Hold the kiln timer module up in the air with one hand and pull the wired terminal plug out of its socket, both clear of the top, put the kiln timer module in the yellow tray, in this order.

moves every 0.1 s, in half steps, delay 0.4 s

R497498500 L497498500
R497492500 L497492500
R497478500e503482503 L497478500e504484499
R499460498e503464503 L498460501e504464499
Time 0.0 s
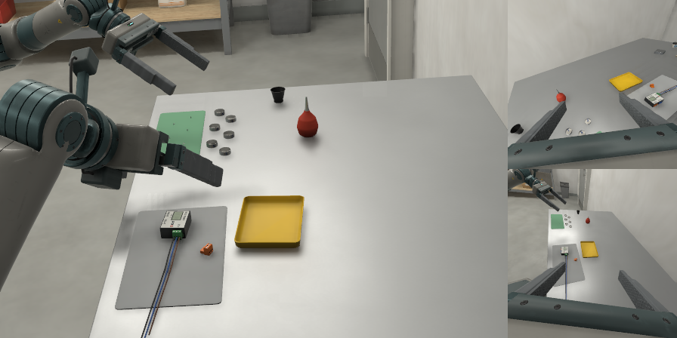C528 R465619477533562571593495462128e397635387 L457645627578551464458500409128e338643692

R499444498e503448503 L498444501e504448499
R497438500e504442502 L497438500e504444499
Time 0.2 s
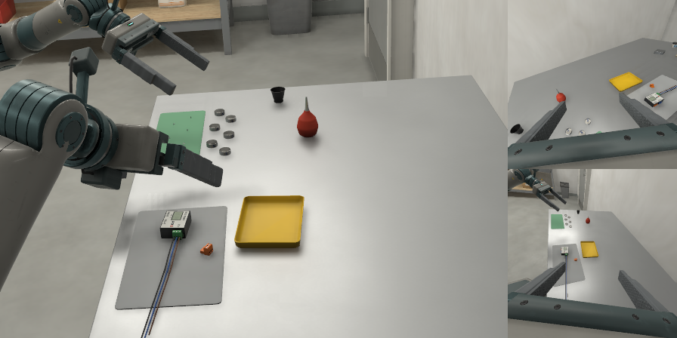C528 R465619477533562571592495462128e397635387 L457645627578551463458500409128e338643692

R497438500e504442502 L497438500e504444499
R497448500e500448500 L497448500e502448499
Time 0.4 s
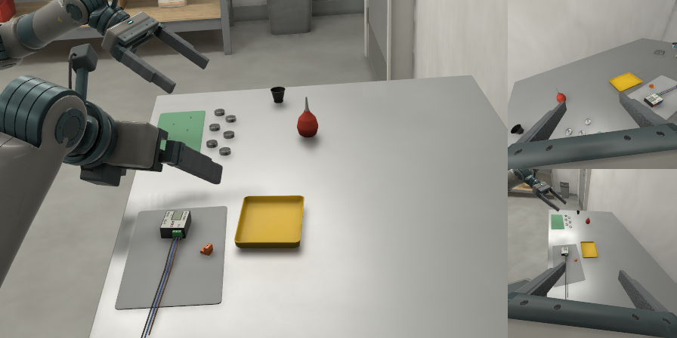C528 R465617477532562571592495462128e398634387 L457643627578551464458499409128e338643693

R497466500e497464500 L497466500e500464497
R497484500
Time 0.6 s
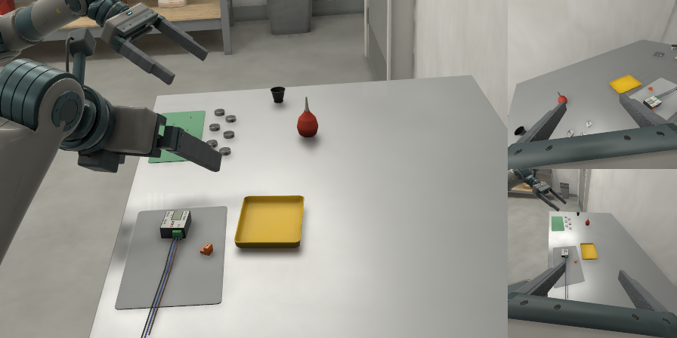C528 R465612477533562571592495462128e398629387 L457638627578551464458500409128e338638693

hold
hold
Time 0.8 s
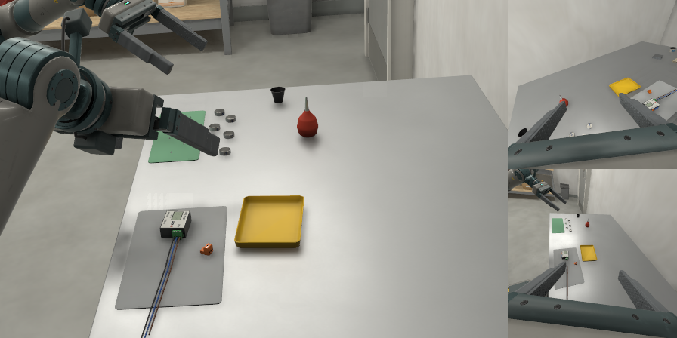C528 R465607477533562571592495462128e398624387 L457632627578551464458500409128e338633693

R498498501500500500460 L499498498500500500460
R495508510500498500460 L498504489500506500460
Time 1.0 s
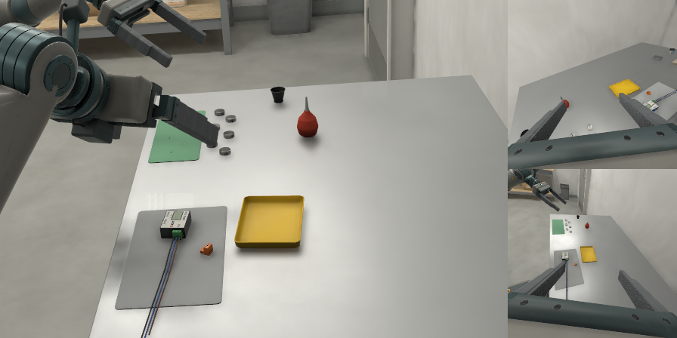C528 R465604477533563571593495462128e398620387 L457630627578551464458500409128e338629693

R493520522500498500460 L496514474503514500460
R489536539500494500462 L496526456503524500500
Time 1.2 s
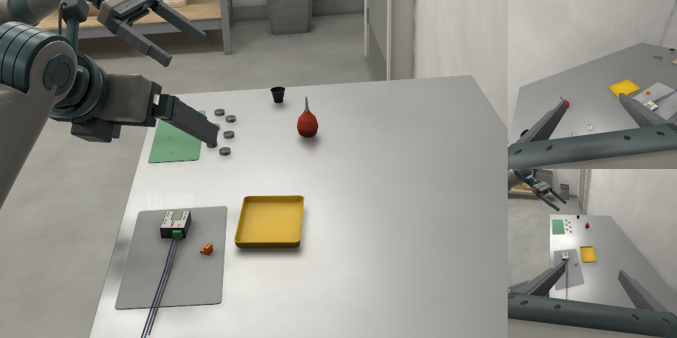C528 R465604477533562571593495462128e397620387 L457630627578551464458500409128e338628692

R486550551498494501500 L496538440504530502500
R484562564498490501500 L494548426504538502500
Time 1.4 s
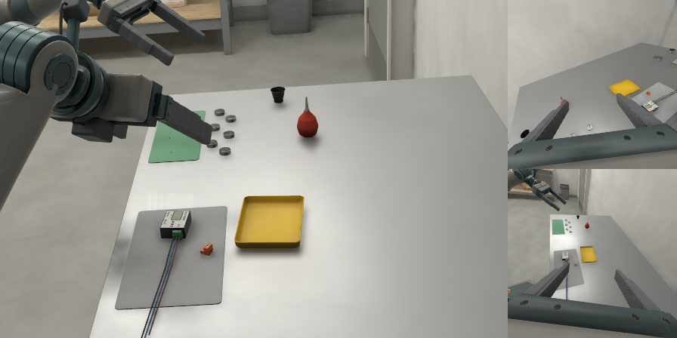C528 R465604477532563571593495462095e397620387 L457630627578551463458499409100e338628692

R482570571500490503500 L492554417505542503500
R480574575500490503500 L491556413505546503500
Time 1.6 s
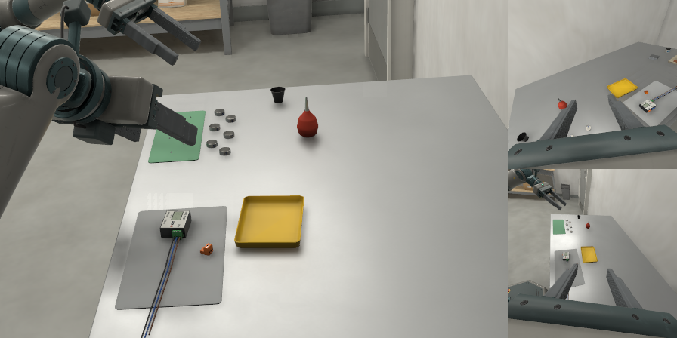C528 R464606479532563571593495463055e398620387 L457631625576552460454500411076e338629692

R479576576500490503500 L489558411505546503500
R480576578498490501500 L489558411505548503500
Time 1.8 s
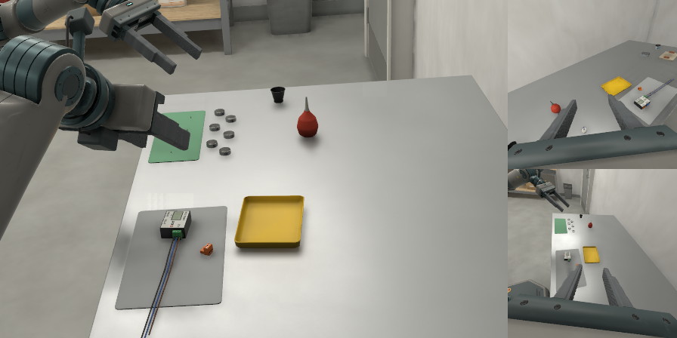C528 R463611484530563572594495465050e398623389 L457635619572552454446501416076e340631691

R480576578498490501500 L489558411505548503500
R479576576498490501500 L489556414505546503500
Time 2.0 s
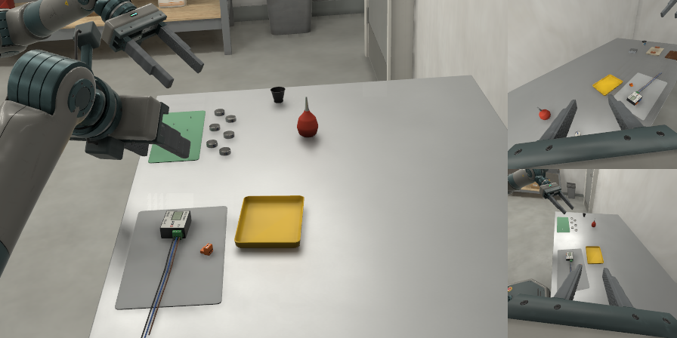C528 R462617490527563572595496468050e400627391 L456640612565554446435502424076e343634689

R480576575500488503500 L489556414505546503500
R480574575500488503500 L488556415505546503500
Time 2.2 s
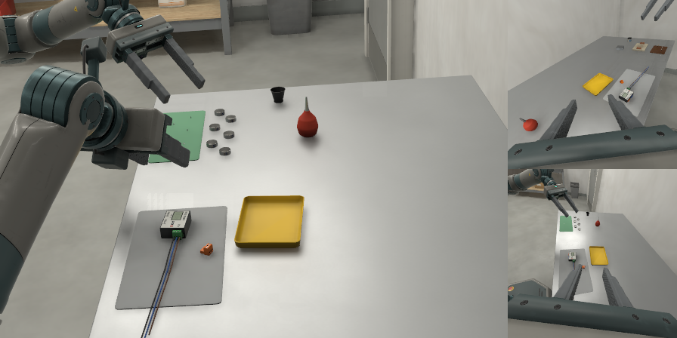C528 R460624497525564573596496471050e401631394 L456645604556555439425502434076e348637687

R482574577500490503500 L488556415505546503500
R480576578498490501500 L488558415505546503500
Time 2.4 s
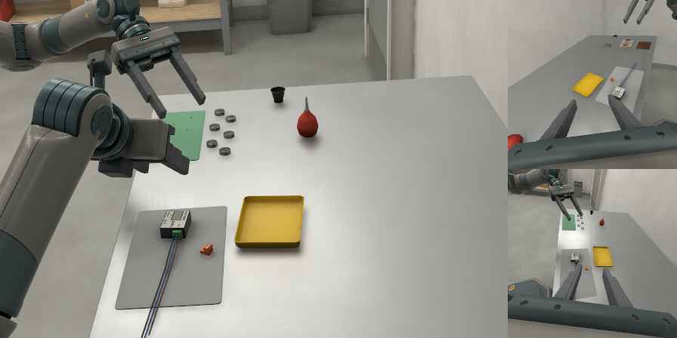C528 R459631504522564573596496474050e403636398 L455650597546557432416502445076e353641683

R479574576498490501500 L489558417505546503500
R480574575498490501500 L489556420507546502500
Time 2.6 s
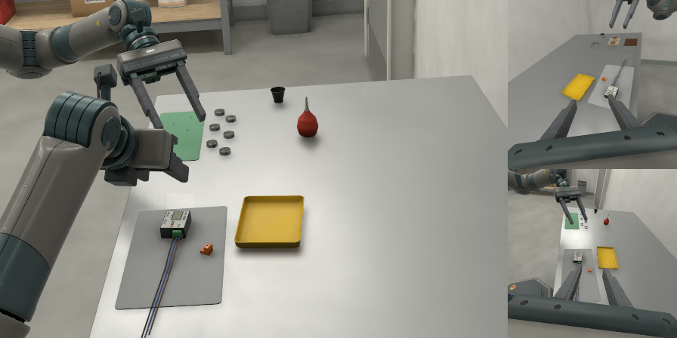C528 R457637510519565574597497477050e404640402 L454655590536558427410502457076e359644680

R482570571498490501500 L490554424507544502500
R483562563498492501500 L489546435507538502500
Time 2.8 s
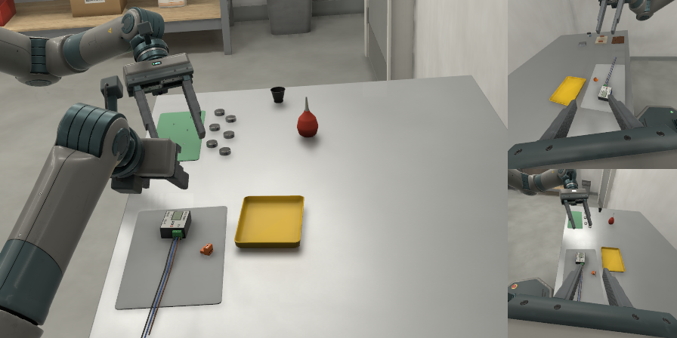C528 R456644517516565574598498480050e405645406 L454660582525560424405502470076e365647675

R485550550498492501500 L491538447504530502500
R489534536 L493526464504522502500
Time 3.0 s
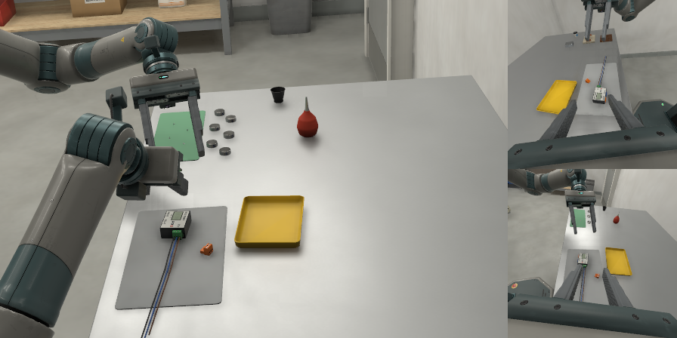C528 R454651524513565574599499484050e406649411 L453666575514561422401501484076e372650670

R493520522 L495516476501514502500
R495510512 L497506487
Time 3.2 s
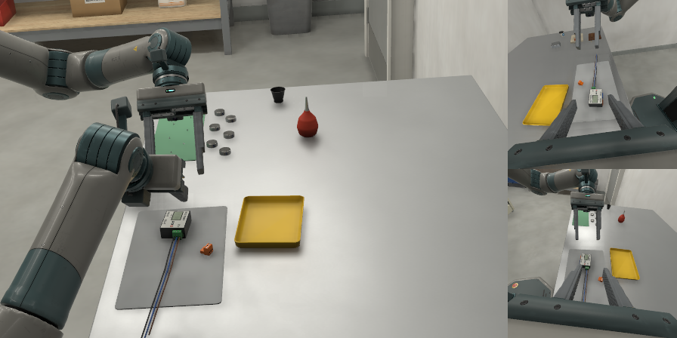C528 R453657530511566575599499487050e406653416 L452670569503563422400501497076e378651664

hold
hold
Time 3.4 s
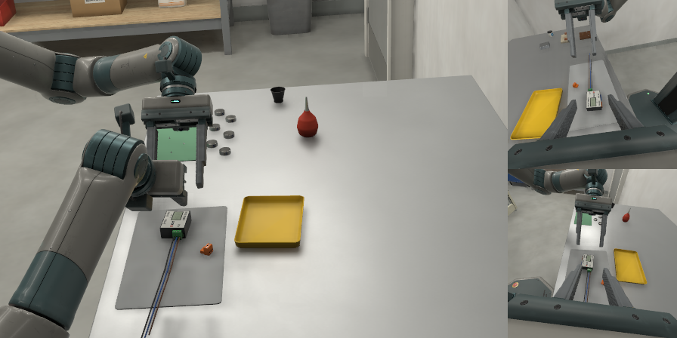C528 R452662534509566575599500489050e407656420 L452674564496564423400500506076e383652659

hold
hold
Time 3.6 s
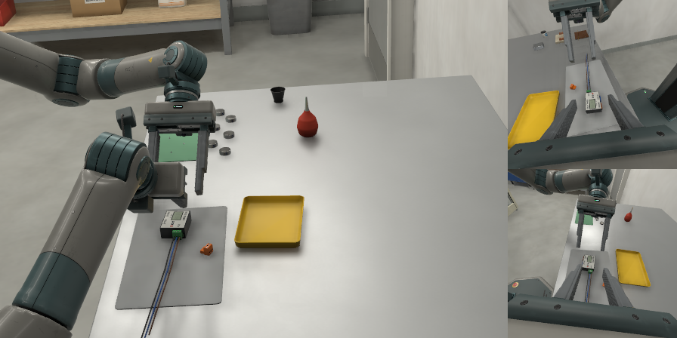C528 R452663536508566575599500489050e407658422 L451675562492564424401500510076e386653657

hold
R497496500
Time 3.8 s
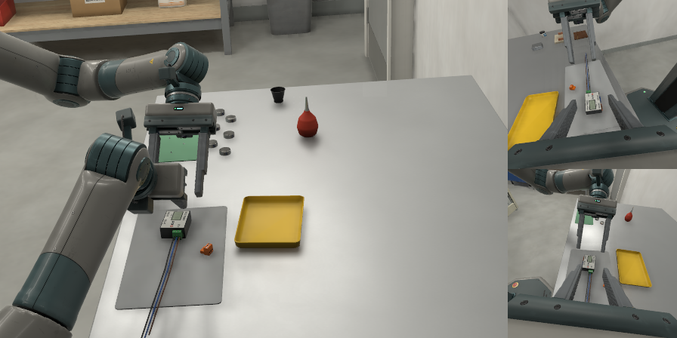C528 R451664537508566575599500489050e407658422 L451675562492564424401500510076e386653656

R496496498 L496496501
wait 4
L498510491
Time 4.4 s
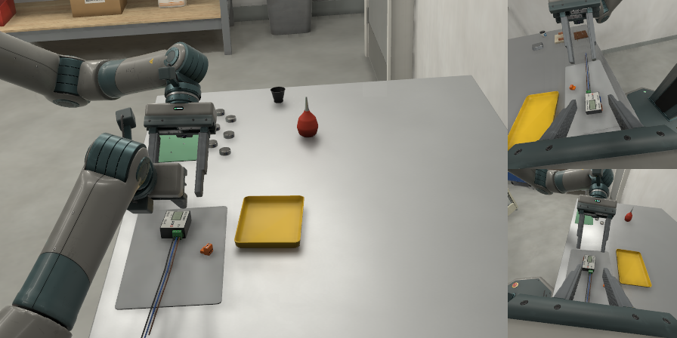C528 R451664536508566575599500489050e407658422 L451675562492564424401500510076e386653656

L497522484
L495538473
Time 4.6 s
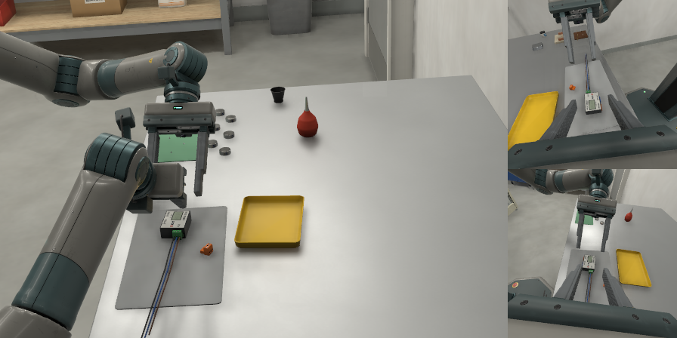C528 R451663536508566575599500489050e407658422 L451675562492564424401500510076e386653656

L494546468
L494546468
L495540473
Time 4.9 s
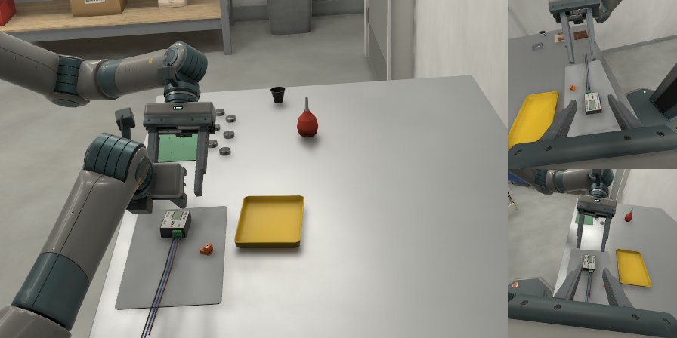C528 R451663536508566575599500489050e407658422 L451675562492564424401500510076e386653656

L497528481502500499500
L497520487
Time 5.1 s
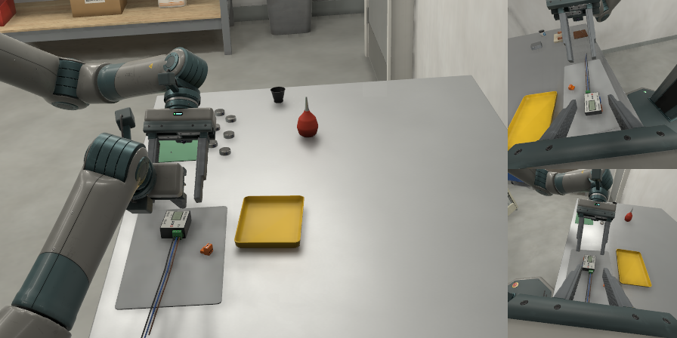C528 R451663536508566574599500489050e407658422 L451678560492564423401500510076e386654655

hold
hold
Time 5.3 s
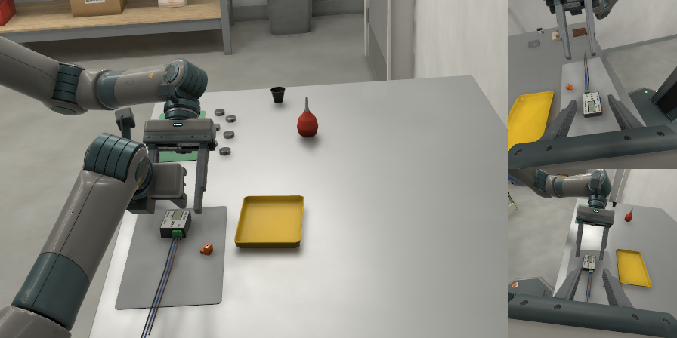C528 R451663536508566574599500489050e407658422 L450683557492564423401500510076e385657653

hold
hold
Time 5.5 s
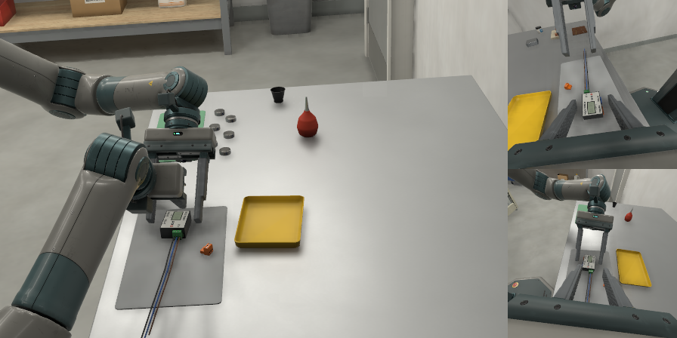C528 R451663536508566574599500489050e407658422 L450686555492564424401500510076e385658651

L497498500500500500460
L497498500500500500460
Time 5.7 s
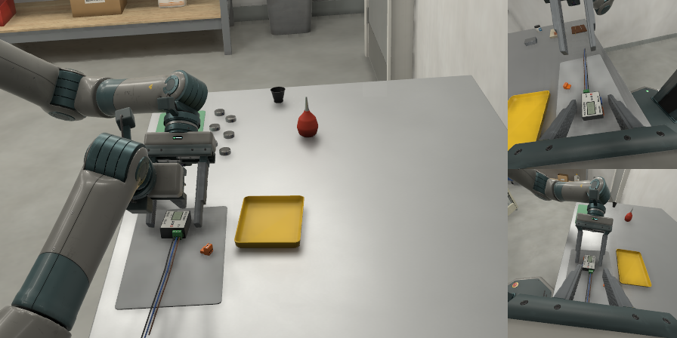C528 R451663536508566575599500489050e407658422 L450687554492564424401500511076e385659651

L497498500500500500460
L497498500500500500490
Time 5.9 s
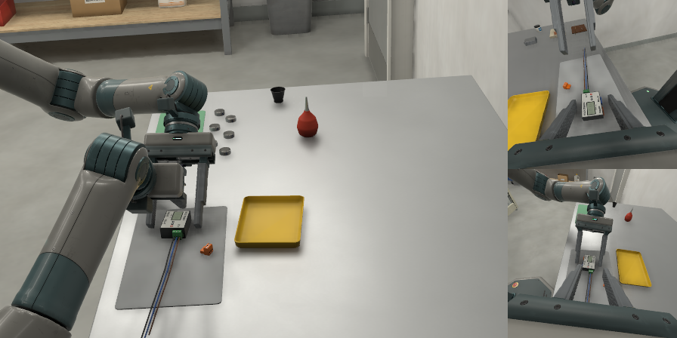C528 R451663536508566575599500489050e407658422 L450687554492564424401500510076e385659651

L497490500500500500490
L497476500500500500490
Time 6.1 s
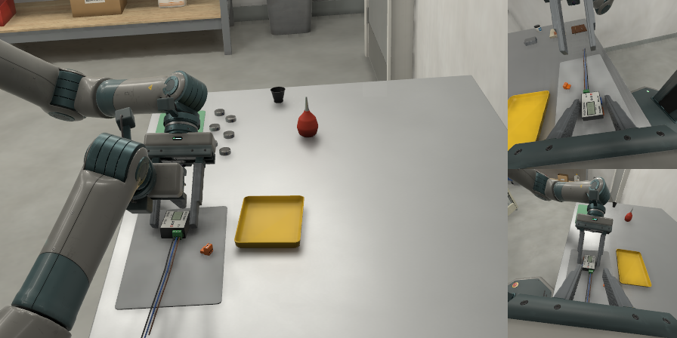C528 R451663536508566575599500489050e407658422 L450687554492564424401500510047e385659651

L500452500
L500430500
L500418500
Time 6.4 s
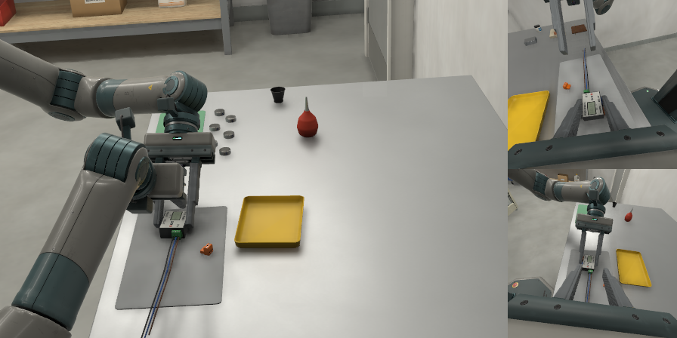C528 R451663536508566575599500489050e407658422 L450687554492564424401500510047e385659651

L497418500
L497432500
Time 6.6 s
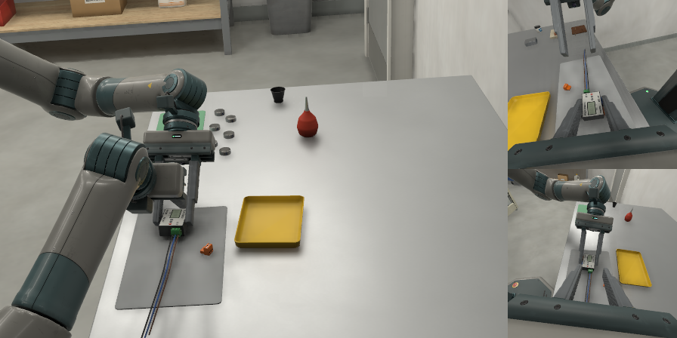C528 R451663536508566575599500489050e407658422 L450685554492564424401500510047e385658651

L497450500
L497468500
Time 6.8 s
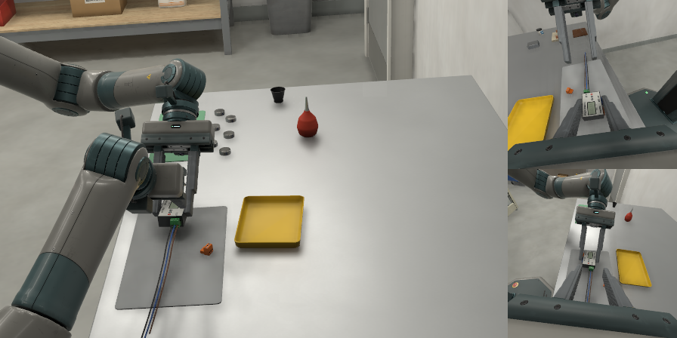C528 R451663536508566575599500489050e407658422 L450679554492565424401500510047e387656652

hold
hold
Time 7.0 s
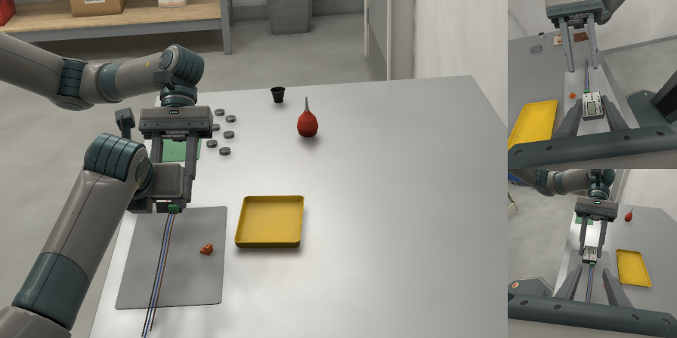C528 R451663536508566575599500489050e407658422 L450672554492565424401500510047e389653653

hold
hold
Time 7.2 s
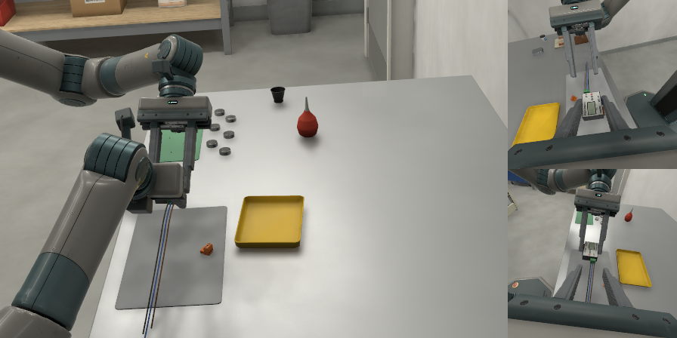C528 R451663536508566575599500489050e407658422 L450668554492565424401500510047e390652653

R499504508500500500484
R500510518
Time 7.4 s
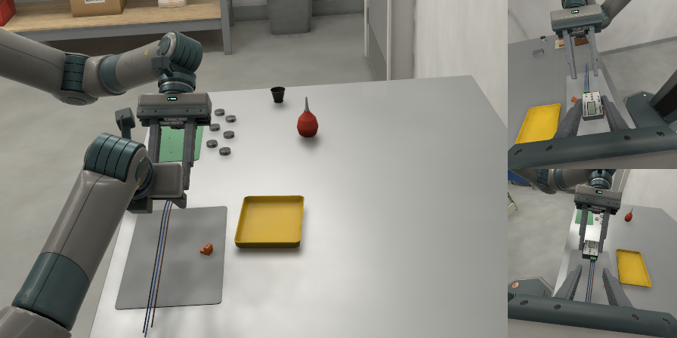C528 R451663536508566575599500489050e407658422 L450667554492564424401500510047e391651653

R502518530e505518533
R503522537e506522540
R502522536
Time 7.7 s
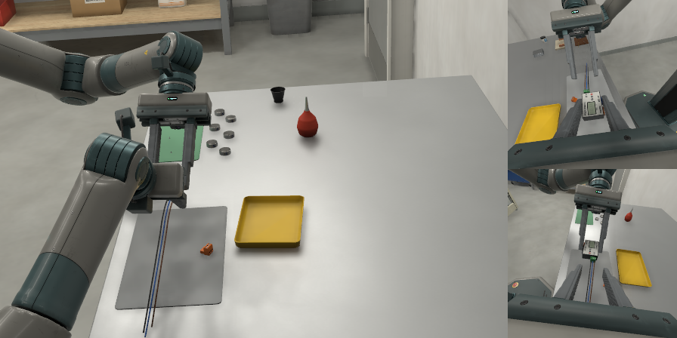C528 R451663536508566575599500489050e407658422 L450667554492564424401500510047e391651653

R501520531
R500514521
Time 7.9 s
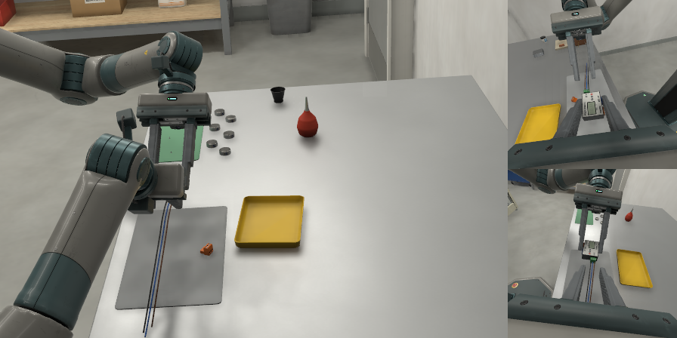C528 R451665538508566574599500489034e407659423 L450667554492564424401500510047e391651653

R499508514499500498500
R498502507
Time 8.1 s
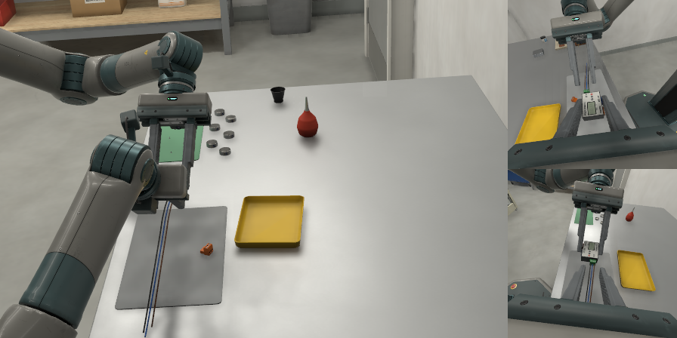C528 R452667541508566575599500489034e407661426 L450667554492564424401500510047e391651653

hold
hold
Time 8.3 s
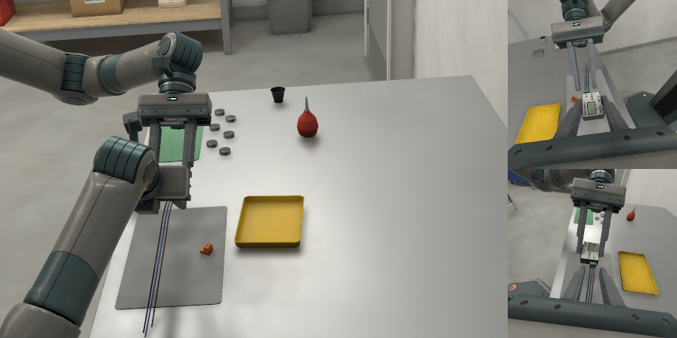C528 R452669544508566574599500489034e407662429 L450667554492564424401500510047e391651653

hold
R500498500500500500466
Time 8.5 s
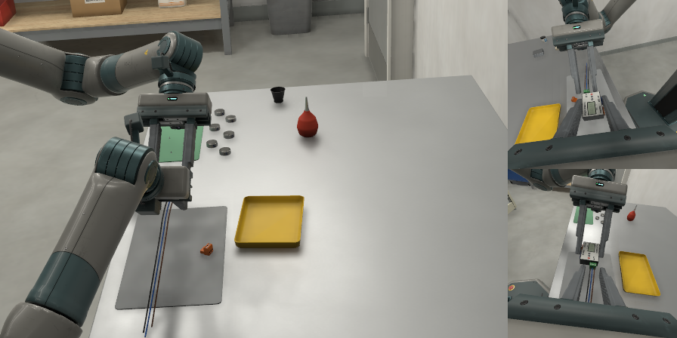C528 R452669545508566574599500489034e407663430 L450667554492564424401500510047e391651653

hold
hold
R497498500500500500500
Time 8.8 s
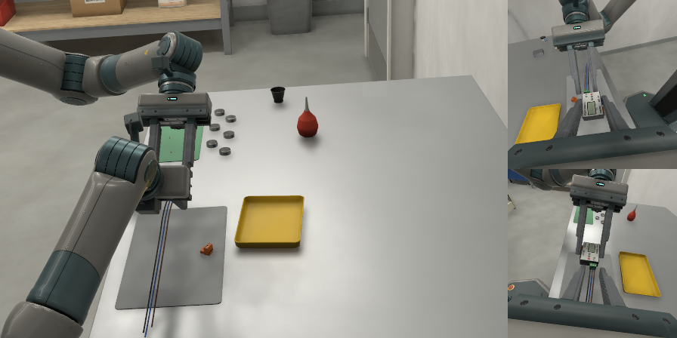C528 R452669545508567574599499490034e408663430 L450667554492564424401500510047e391651653

hold
hold
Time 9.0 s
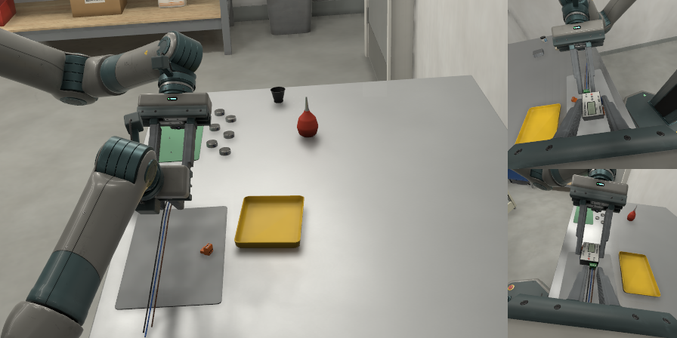C528 R452669545508567574599499490014e408663430 L450667554492564424401500510047e391651653

R499498496
R499498490497500500500
R497498484496502501500
R497498479493502501500
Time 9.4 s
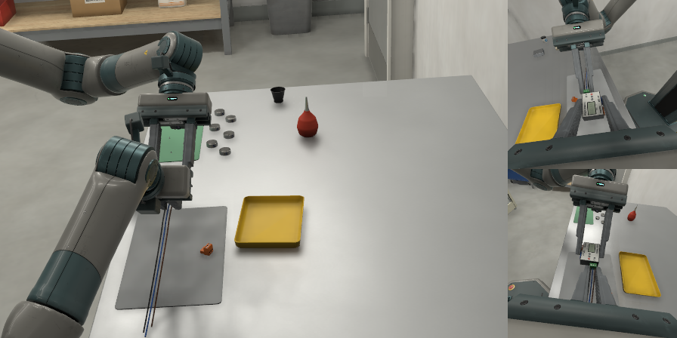C528 R452669545508567574599500490014e408663430 L450667554492564424401500510047e391651653

R496498471493502501500
R497498469492502499500
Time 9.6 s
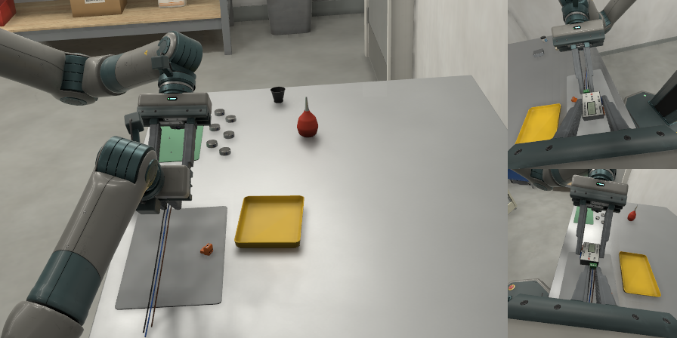C528 R452669545508567574599500490014e408663430 L450667554492564424401500510047e391651653

R498500467
R498498473
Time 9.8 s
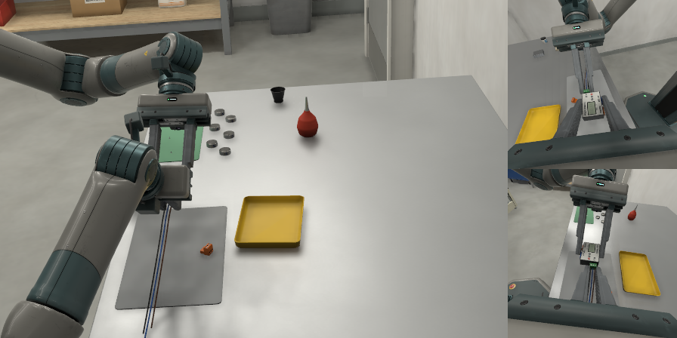C528 R452669544508567574599500490014e408662430 L450667553492564423401500511047e391651653

hold
hold
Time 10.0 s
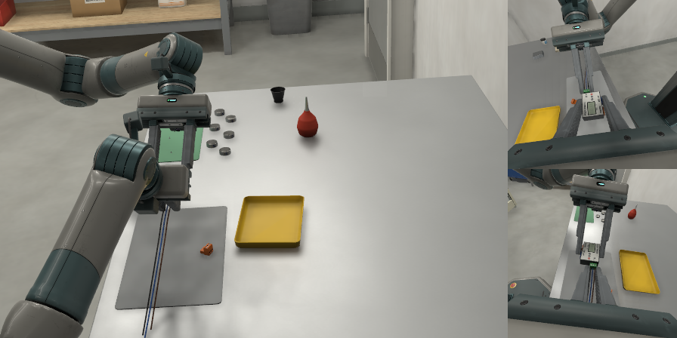C528 R452669543508568573599500490014e408662429 L450667552491563423401500511047e391651653

hold
R497502500498500501500 L516500500499496498500
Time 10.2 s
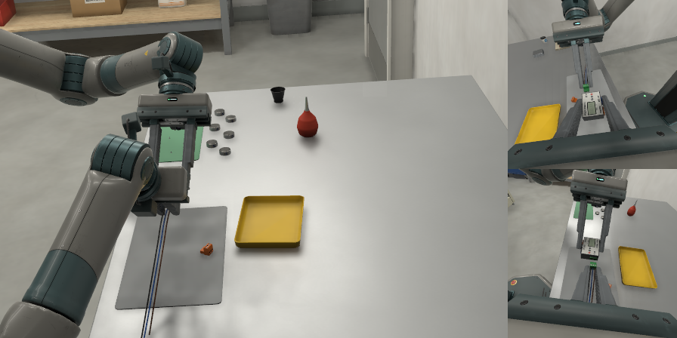C528 R452669540509570571599499489014e408661427 L450667554492564424401500510047e391651653

R497506500496500501500 L533500498499490498500
R497512500493500501500 L557502498500484500500
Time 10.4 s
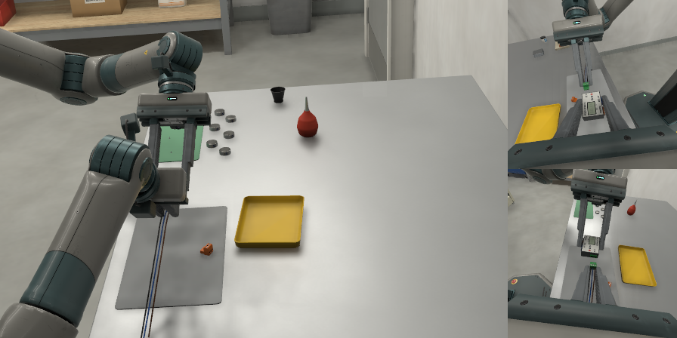C528 R452669539509570571599499489014e408660426 L450667554492564424401500510047e391651653

R498518501490500501500 L572504498500478500500
R498526501489500502500 L591506498500472500500e525502468
R498532501486500502500 L607508498502468499500
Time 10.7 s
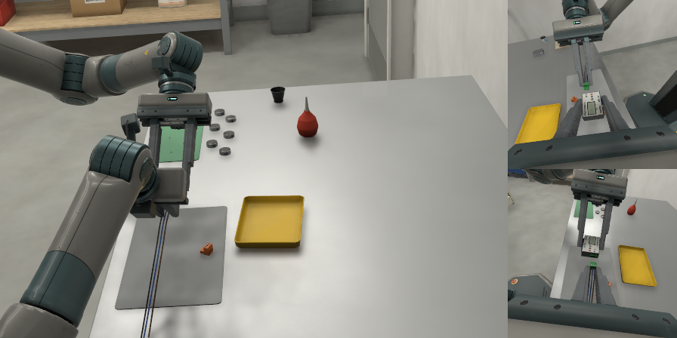C528 R452669539508570571599499489014e408660426 L451667554492564424401500510047e391651653

R498538501483500502500 L615508498502466499500
R497542503480500501500 L618512499500464497500
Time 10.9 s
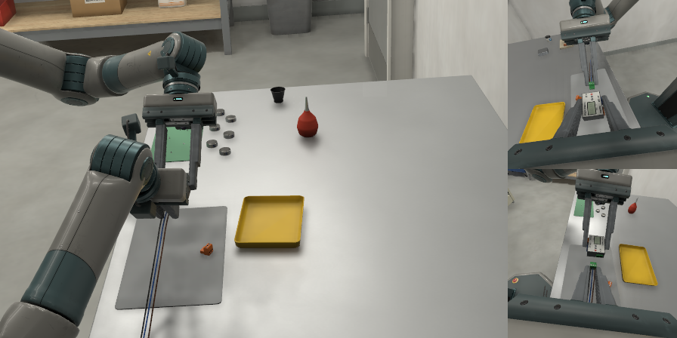C528 R452670539508572569599500489014e408660426 L455668554495564423400500506047e392651652

R498544501479502503500 L614526497500466497500
R497544503479500503500 L605540499500468497500
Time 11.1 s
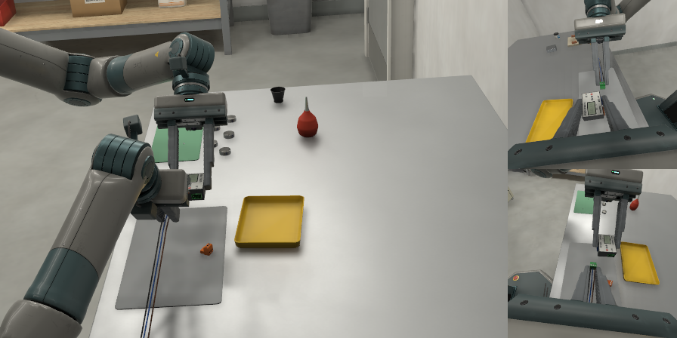C528 R452673539508574567599500489014e409660427 L462668554500564423400499499047e394651650

R498540501480500501500 L582554500502474499500
R498534501483500502500 L557564501502480499500
